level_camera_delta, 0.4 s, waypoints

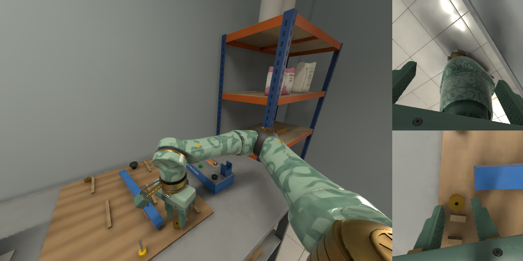R -58 374 272, 0 100 0, -83 0 56, 37. L -367 357 -224, 6 100 -5, 25 3 97, 110. Base. Head -46 20. Camera 420, 0 35 94, 100 0 0

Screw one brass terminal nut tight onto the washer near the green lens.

R501523499500500500500 L500500500 B500500500
